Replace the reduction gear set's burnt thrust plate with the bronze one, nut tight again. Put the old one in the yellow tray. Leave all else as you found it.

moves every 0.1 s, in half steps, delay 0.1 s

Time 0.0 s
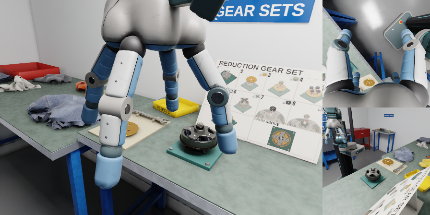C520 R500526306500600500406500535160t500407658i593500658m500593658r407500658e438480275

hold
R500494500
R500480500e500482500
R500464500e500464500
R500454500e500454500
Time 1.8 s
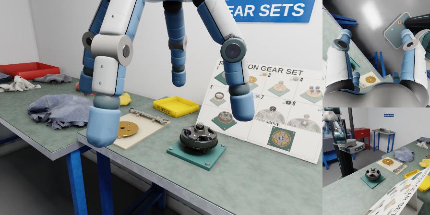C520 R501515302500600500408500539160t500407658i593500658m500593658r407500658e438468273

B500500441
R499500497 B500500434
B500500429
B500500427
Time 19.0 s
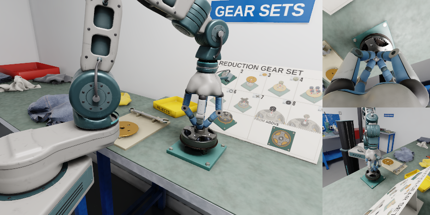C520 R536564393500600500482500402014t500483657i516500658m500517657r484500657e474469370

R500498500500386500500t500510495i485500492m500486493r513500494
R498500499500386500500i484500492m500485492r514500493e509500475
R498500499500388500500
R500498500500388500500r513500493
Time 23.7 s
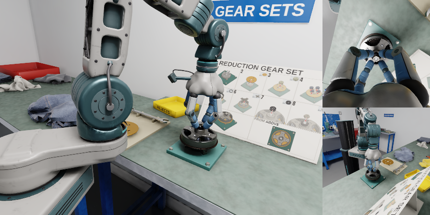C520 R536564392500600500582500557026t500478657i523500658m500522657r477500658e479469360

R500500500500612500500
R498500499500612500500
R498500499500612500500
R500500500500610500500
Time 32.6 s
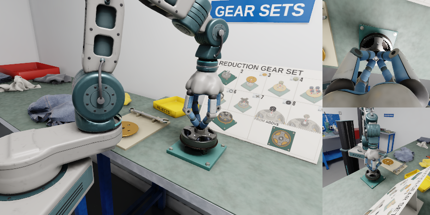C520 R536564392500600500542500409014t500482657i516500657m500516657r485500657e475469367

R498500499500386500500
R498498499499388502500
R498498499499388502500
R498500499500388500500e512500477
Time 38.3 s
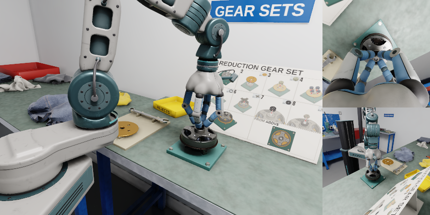C520 R536563392500600500454500411017t500482658i518500658m500518658r482500657e474469372

R500500500500502500500t500503499i498500499m500497499r502500499
R500500500500494500500t500507497i493500496m500492496r506500496
R500500500500456500500t500510495i487500492m500486492r512500493
R500500500500414500500t500511494i484500491m500483490r515500491e508498482
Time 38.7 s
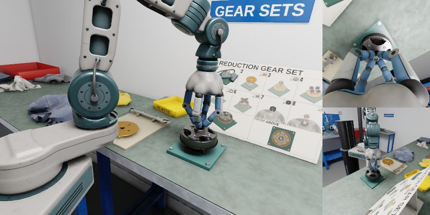C520 R536563392500600500454500411016t500482658i516500658m500517658r483500658e473469372

R500500500500392500500m500484491r514500493
R500498500500386500500t500510495
R500498500500386500500
R498498499500386500500
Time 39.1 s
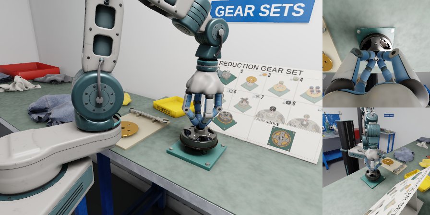C520 R536564392500600500523500403014t500483657i515500657m500516657r485500657e475469368

R498498499500388500500
R498498499500388500500
R498498499499386502500e513500475
R498498499499386502500
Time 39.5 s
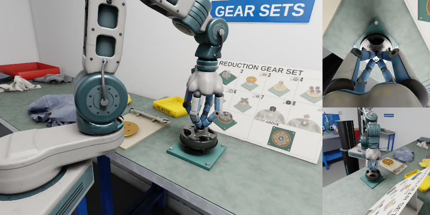C520 R536563392501600500587499451014t500483657i516500657m500516657r485500657e476469364

R498500499500388500500
R498500499500388500500
R498498499499388502500
R498498499499388502500
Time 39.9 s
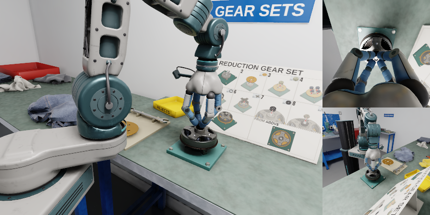C520 R536563393501600500595499531014t500483657i515500657m500516657r485500657e478469360

R498500499500386500500
R498500499500386500500
R498498499500388500500
R498498499500388500500
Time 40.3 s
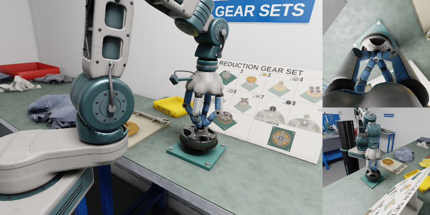C520 R536563393500600500541500591014t500483657i515500657m500516657r484500657e481469357

R499500497500388500500
R501500498500386500500
R501498498500386500500
R500498500500388500500
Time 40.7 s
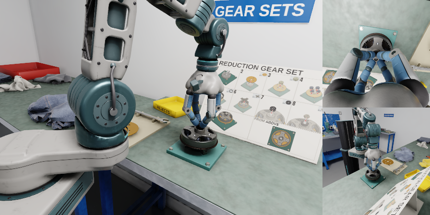C520 R536563393500600500461500592014t500483657i515500657m500516657r484500657e482469354

R500500500498388499500
R500500500498388499500
R500500500500388500500
R500500500500394500500
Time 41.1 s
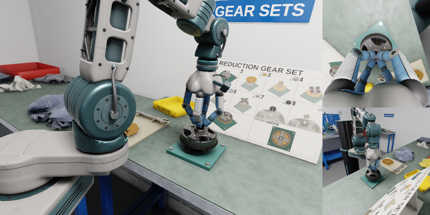C520 R536563392500600500406500534014t500483657i515500657m500516657r484500657e484469352

R500500500500432500500
hold
hold
hold
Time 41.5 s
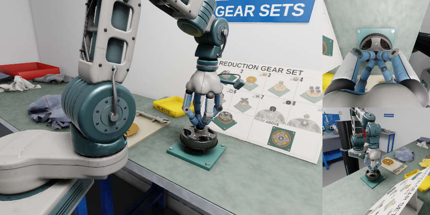C520 R536563392500600499401500484014t500483657i515500657m500516657r484500657e485470350

R500498500500500500500t500505498i493500496m500492496r507500496
R500498500500498500500t500499500i501500500m500499500r501500500
R500500500t500498500i502500500m500502500r498500500
Rt500496500i504500500m500504500r496500500
R500502500500514500500t500490500i511500500m500511500r489500500
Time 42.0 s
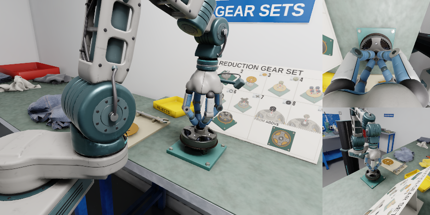C520 R536563392500600500401500483017t500481657i517500657m500518658r483500658e485470350

R500504500500534500500t500479500i523500500m500523499r476500500e502500496
R500506500500562500500t500470500i532500500m500531499r468500500
R500508500500584500500t500466500i537500500m500537499r463500500
R499510502500596500500t500465500i537500500m500537500r464500500
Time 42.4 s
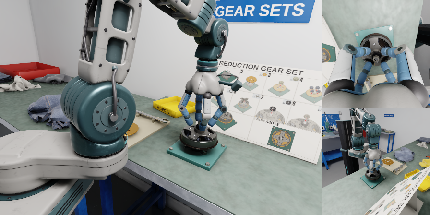C520 R536564392500600500400500508057t500461658i537500658m500537658r463500658e485470350

R499512502500600500500m500526500
R501510498500602500500r485500499
R499510497500602500500
R500510500500592500500
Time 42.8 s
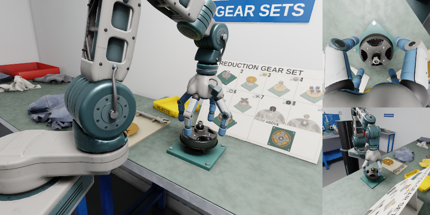C520 R536566392500600500430500572126t500427658i572500658m500572658r429500658e485470353

R499510502500576500500
R500518500500552500500
R500526500500528500500
R500530500500510500500
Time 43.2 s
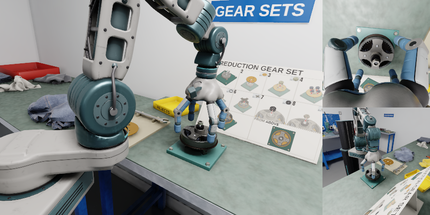C520 R536569392500600500479500598128t500426658i573500658m500573658r426500657e484470356

R500528500t500504500i496500500m500495500r505500500
R500518500
Rt500504500i496500500r506500500
Rt500504500i496500500m500495500r506500500
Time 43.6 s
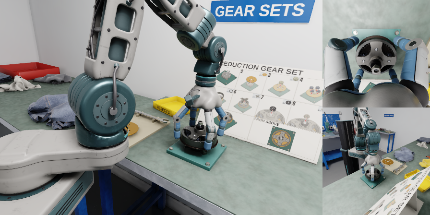C520 R536575393500600500484500599122t500429658i571500658m500570658r429500657e487470358

R498500499t500504500i496500500m500495500r506500500
Rt500505500i496500500m500495500r505500500
Rt500505500i496500500m500495500r501500500
Rt500505500i496500500m500500499
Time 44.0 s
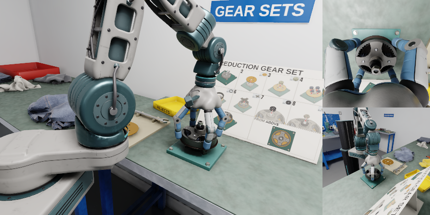C520 R536575392500600500484500599111t500435658i566500658m500565657r434500657e487470358

Rt500499500i496500500m500501500
Rt500501500i499500500m500499500r502500500
Rt500509500i488500500m500485500r515500500
Rt500518499i475500498m500472498r527500498
Rt500524497i466500495m500464495r536500495
hold
Rt500522497
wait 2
R500488500
R500476500
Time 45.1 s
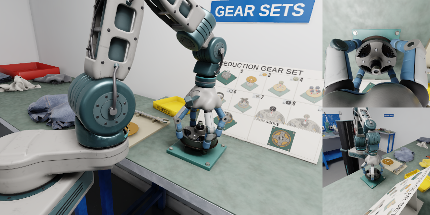C520 R536575392500600500484500599108t500437657i563500658m500564658r436500657e487470357

R500462500
R500454500
R500438500
R503430499
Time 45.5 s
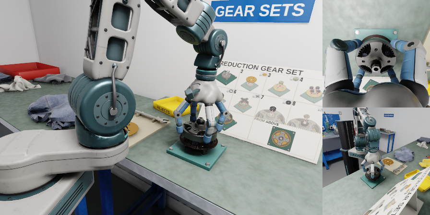C520 R536569392500600500484500599108t500437657i563500658m500564658r436500658e484469356

R507440494
R515458487
R533476471
R549490454
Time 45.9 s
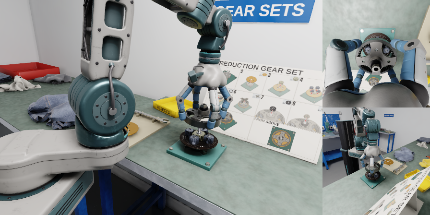C520 R538557391500600500484500599108t500437657i563500658m500564658r436500658e481469353

R563502442
R569508438
R569510437e548512480
R568512436
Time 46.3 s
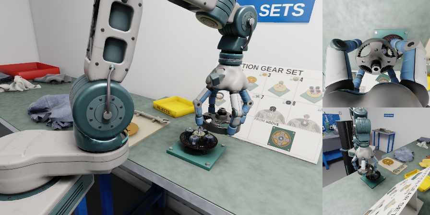C520 R550558380499600500484500599108t500437657i563500658m500564658r436500658e488470351

R563520441
R555534450
R540554465
R523568477
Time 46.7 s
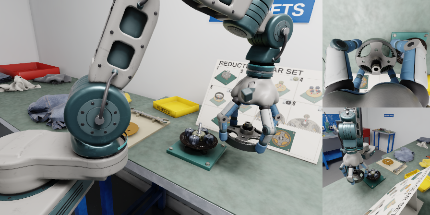C520 R564563368499600500484500599108t500437657i563500658m500564658r436500658e499474347

R509574491
R501570498
R497554501
R497536501
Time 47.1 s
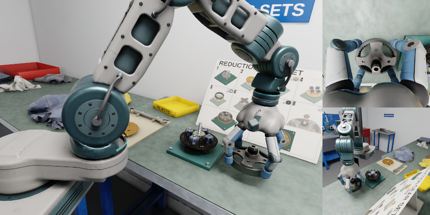C520 R567579365499600500484500599108t500437657i563500658m500564658r436500658e507478348

R497522501
R498520499t500516499i475500497m499474497r527500497
R500510500t500506500i491500500m500491500r509500500
Rt500499500i501500500m500501500r499500500
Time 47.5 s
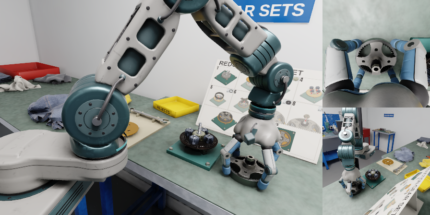C520 R567586365500600500484500599108t500437657i563500658m500564658r436500658e510480349

Rt500497500i503500500m500503500r497500500
Rt500495500i505500500m500505500r495500500
Rt500489500i510500500m500510500r490500500
Rt500491500i508500500m500508500r492500500
Rt500495500m500504500r496500500
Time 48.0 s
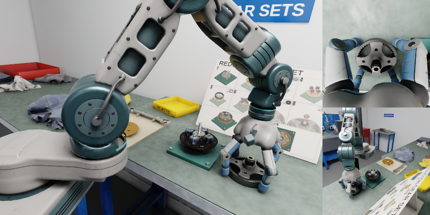C520 R567586365500600500484500599120t500431657i568500658m500570658r430500658e510480349

hold
Rt500501500
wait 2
R500484500
R500466500
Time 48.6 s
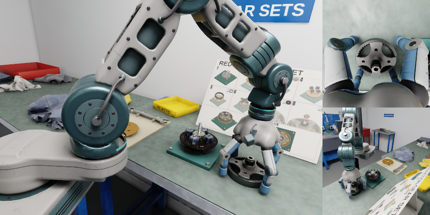C520 R567586365500600500484500599129t500426657i574500658m500574658r426500658e510480349

R500444500
R500432500
R500438500
R499456502
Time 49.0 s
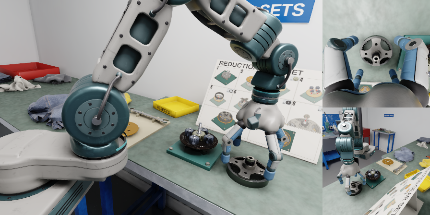C520 R567574365500600500484500599129t500426657i574500658m500574658r426500658e505477348

R499478502
R500494500
R500500500
hold
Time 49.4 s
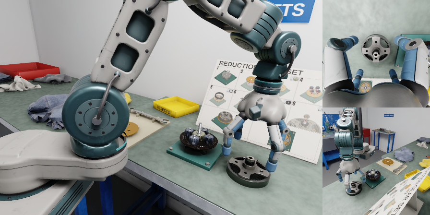C520 R567570365500600500484500599129t500426657i574500658m500574658r426500658e503476347

hold
Rt500499500i503500500m500501500r497500500
Rt500494501i514500498m500506501r484500498
Rt500487501i529500493m500513501r469500493
Rt500486501i539500487m500515500r459500485
Rt500487499i535500484m500514499r464500482
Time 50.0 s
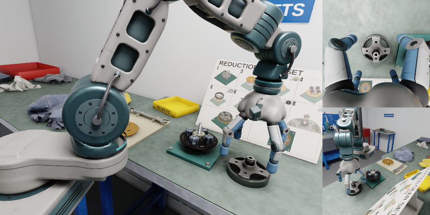C520 R567570365500600500484500599141t500420658i586500656m500580658r413500656e503476348

hold
Rt500496499
Ri506500495r496500496
Ri504500497
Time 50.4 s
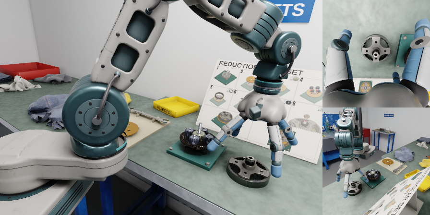C520 R567570365500600500484500599160t500407657i619500642m500593657r378500640e503476348

R500488500t500512500i504500497m500488500r499500499
R497470501
R492450508500506500500t500511500m500489500
R480436520500516500500t500511500m500489500
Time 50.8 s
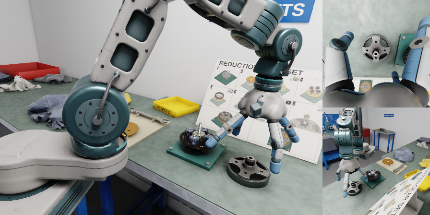C520 R567567365500600500484500599150t500416658i624500638m500585658r376500638e502475347

R461444540500528500500t500512500m500489500
R440466557500540500500t500511500m500489500e450482513
R425488570500548500500t500511500m500489500
R421498575500552500500t500511500m500489500
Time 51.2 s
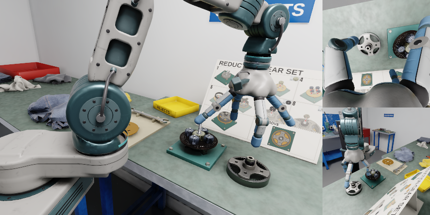C520 R559557372500600500503500600125t500429658i625500638m500573658r376500638e493471349

R431500568499546502500t500511500m500489500
R450500550501534503500t500511500m500489500
R470500528501520503500t500512500m500489500
Rt500512500m500489500
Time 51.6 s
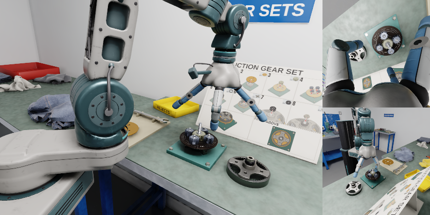C520 R545556386501600500535500594099t500443658i625500638m500561658r376500638e483469354

R497500503500502500500t500512500m500488500
Rt500513500m500488500
Rt500513500m500487500
Rt500512500m500487500
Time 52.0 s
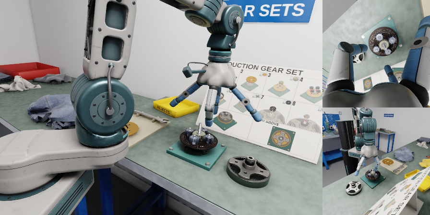C520 R543556387500600500539500592071t500458658i625500638m500547658r376500638e482469354

R500502500t500506500m500487500
R500512500t500503499m500496499
R500522500t500506498i498500502m500492497r501500502
R500526500t500503499i499500501m500496499r500500501
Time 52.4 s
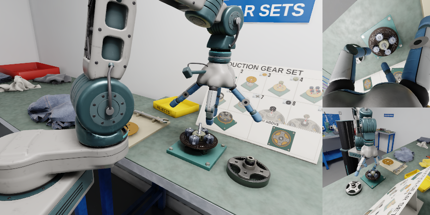C520 R543557387500600500539500592046t500468658i625500638m500534658r376500638e483469355

R500528500t500505499i498500502m500491498r503500503
R500528500t500506498i495500504m500489497r507500506
R498530499t500498501i501500499m500502501r499500499
R498530499t500495502m500505502
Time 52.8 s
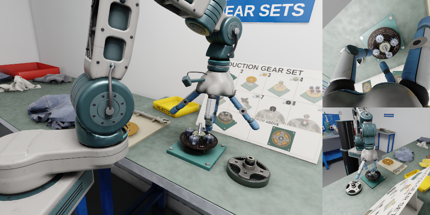C520 R543563388500600500539500592032t500474656i622500640m500526655r379500640e485469356

R500528500t500494502
R500528500
R500528500
R500526500
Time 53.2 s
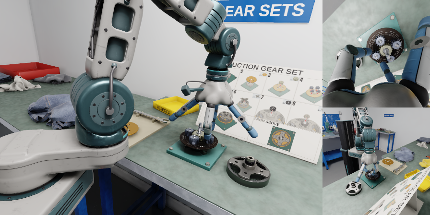C520 R543570387500600500539500592042t500470658i624500638m500530657r376500638e487470357

R498524499
R500514500
hold
hold
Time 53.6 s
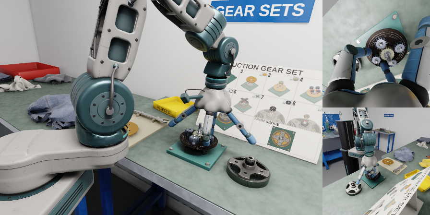C520 R543574387500600500539500592042t500469658i624500638m500530657r376500638e489471358

Rt500505500m500495500
hold
Rt500505500m500495500
Rt500505500m500495500
Rt500505500m500495500
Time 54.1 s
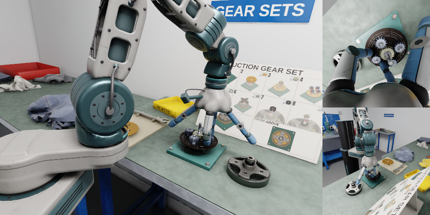C520 R543574387500600500539500592033t500474658i624500638m500526657r376500638e489471358

Rt500505500m500495500
Rt500501499m500498499
Rt500505497i497500502m500492496r503500502
Rt500508495i494500506m500486493r507500506
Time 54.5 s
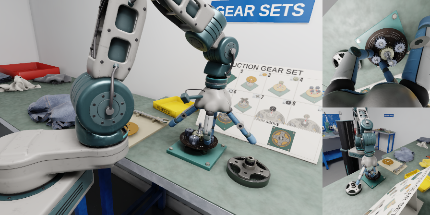C520 R543574387500600500539500592028t500477658i624500638m500524658r376500638e489471358

Rt500510495i493500506m500484492
Rt500509496i493500505r507500505
Ri493500505r507500505
Ri493500505r507500505
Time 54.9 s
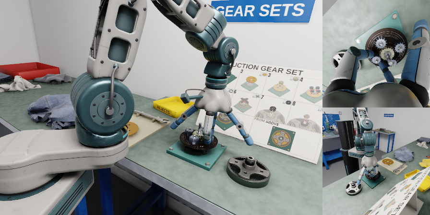C520 R543574387500600500539500592025t500479656i616500645m500523657r384500644e489471358

Ri493500505r507500505
Ri493500505r507500505
Ri493500504r507500504
R498490499i493500504r507500504
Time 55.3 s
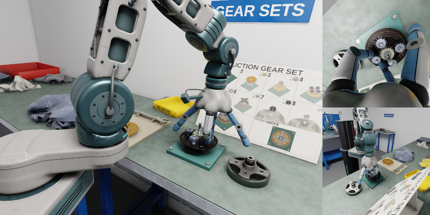C520 R543574387500600500539500592025t500479656i608500650m500523657r392500650e489471358

R500474500i493500504r508500504
R500452500i493500504r507500504
R497432501
R487430505
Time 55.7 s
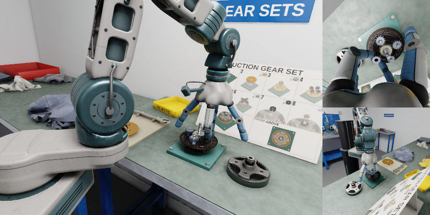C520 R543567387500600500539500592025t500479657i600500655m500523657r400500655e487470357

R471440511
R446462524
R416482537
R395496545e441498485
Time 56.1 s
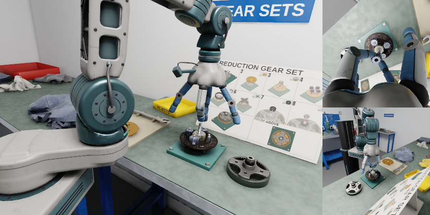C520 R534557391501600500539500592025t500479657i598500656m500522657r402500656e478468354

R387500548
R385500548501500503500
R382500549
R382500550
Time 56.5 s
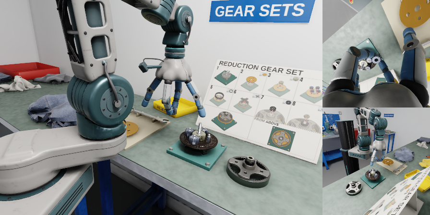C520 R511556401501600500539500592025t500479657i598500656m500522657r402500656e465468351

R382502549
R388512547
R395528545
R416550537
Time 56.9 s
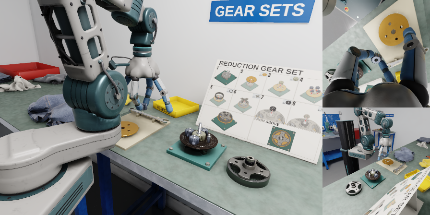C520 R486558411501600500539500592025t500479657i598500656m500522657r402500656e457471348

R443572525e512492536
R470572513e537488536
R489558504e546488529
R498536499e534492517
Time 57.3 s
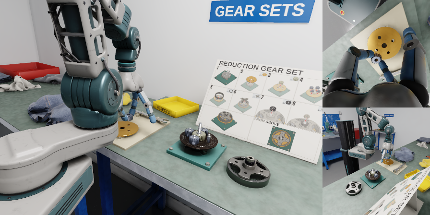C520 R475572416500600499539500592025t500479657i598500656m500522657r402500656e459469355

hold
hold
Rt500507498m500487494r501500500
Rt500504499m500492496
